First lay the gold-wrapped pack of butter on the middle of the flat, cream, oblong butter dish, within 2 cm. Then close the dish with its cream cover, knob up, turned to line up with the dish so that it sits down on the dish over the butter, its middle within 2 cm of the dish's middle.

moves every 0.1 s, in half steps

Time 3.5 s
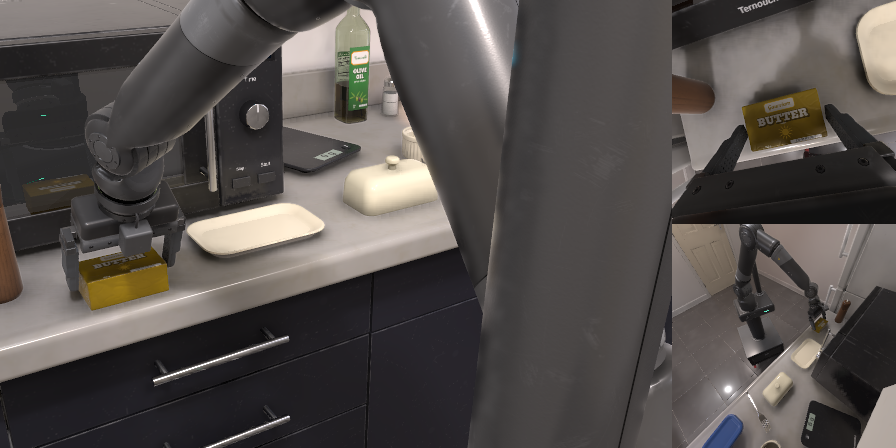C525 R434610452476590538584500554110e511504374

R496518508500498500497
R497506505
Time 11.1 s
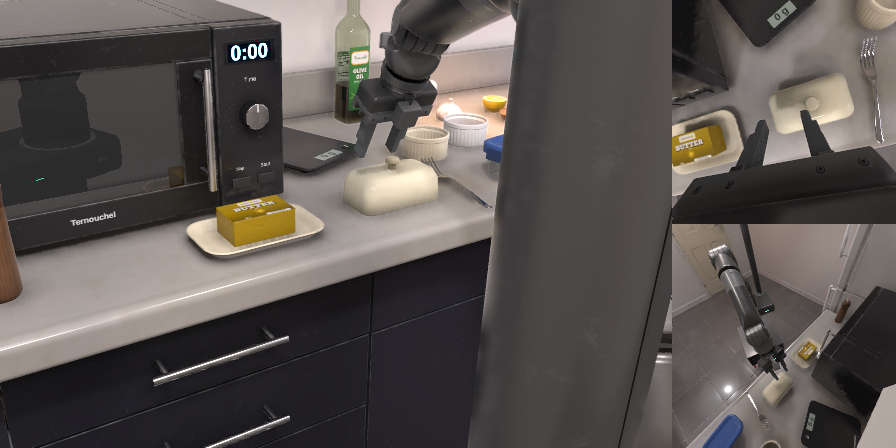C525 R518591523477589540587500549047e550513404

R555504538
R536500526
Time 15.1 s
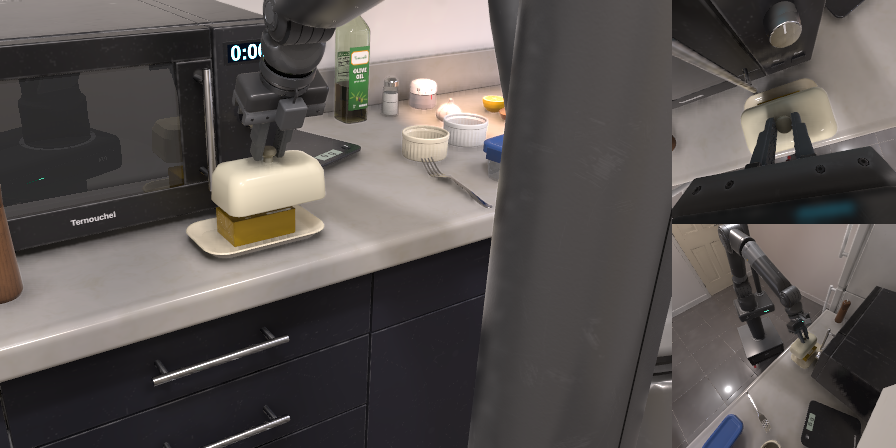C525 R477582490477588541588500548022e535500381

R489500493
hold
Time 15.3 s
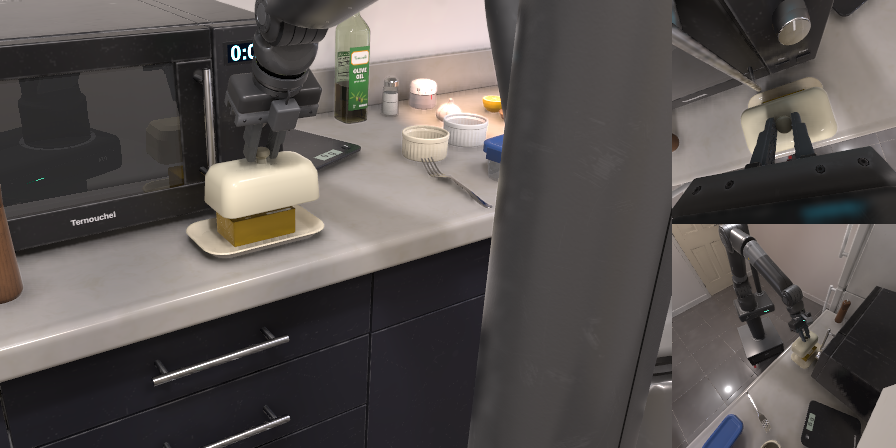C525 R475582489477588541588500548022e534500381

R500498500
hold
hold
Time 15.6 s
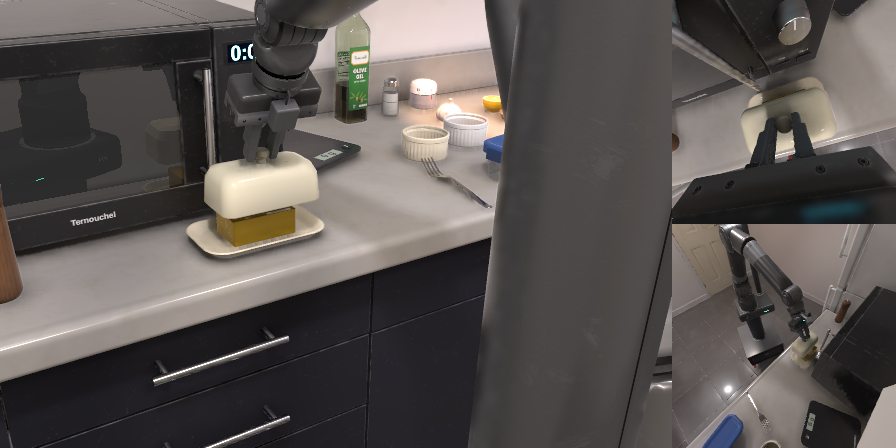C525 R474582489477588541587500548022e534500381

R496502506
R492506515
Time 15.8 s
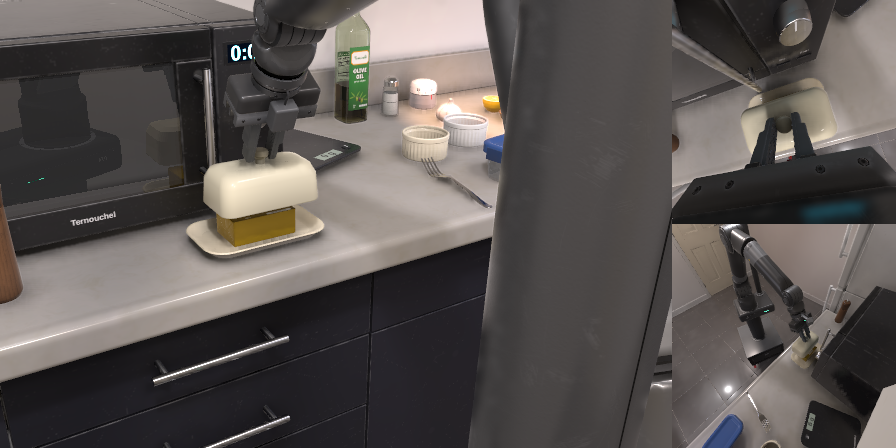C525 R474583489477588541587500548022e534500382

R489512523
R486522526
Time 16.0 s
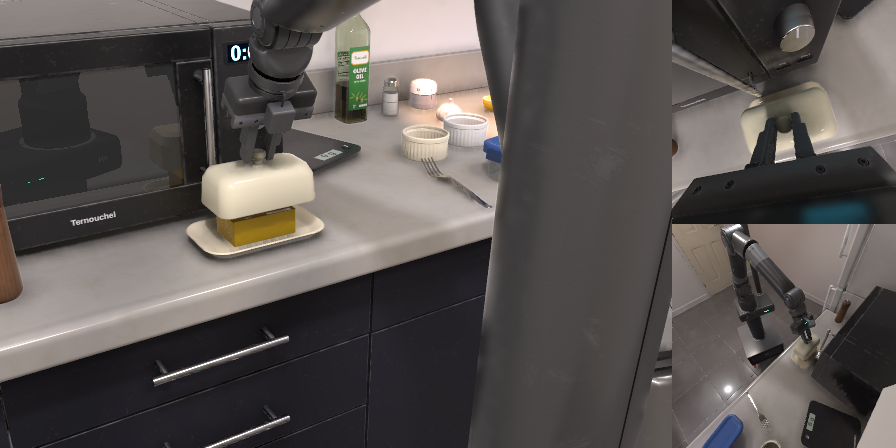C525 R472585492477588541587500548022e533502384

R489540516
R496550506
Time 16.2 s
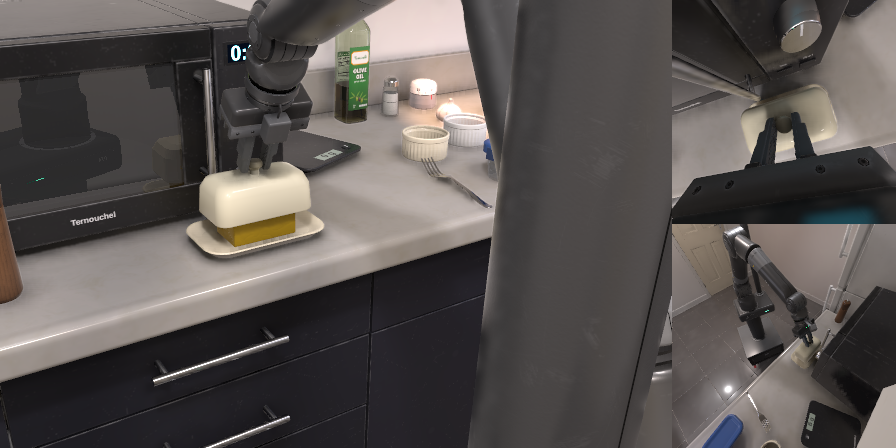C525 R471590494477588541587500548022e531504387

R500550500
R502540499
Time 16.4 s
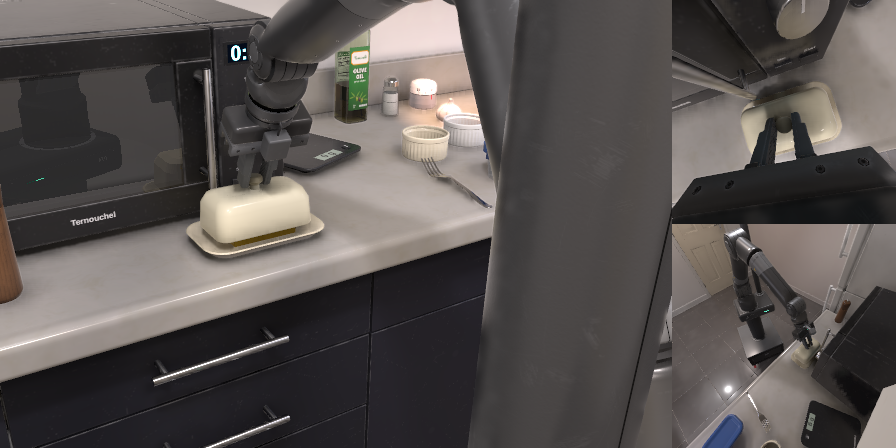C525 R471595494477588541588500548022e531505389

R502528499
R500516500
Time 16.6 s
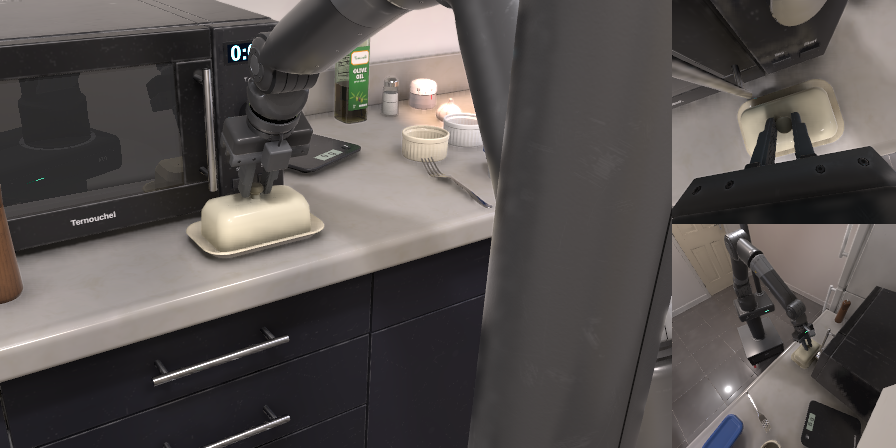C525 R471598494477588541588500548022e530506390

hold
hold
R500498500500500500500
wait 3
R500500500500500500513
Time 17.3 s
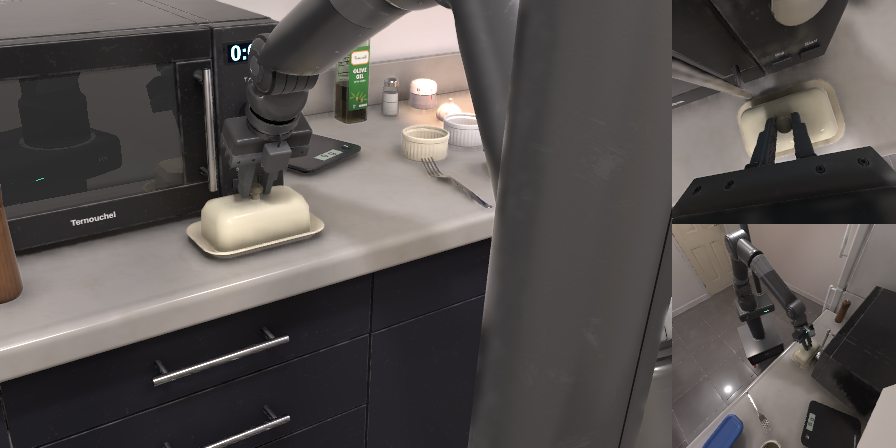C525 R471598494477588541588500548022e530506390

hold
hold
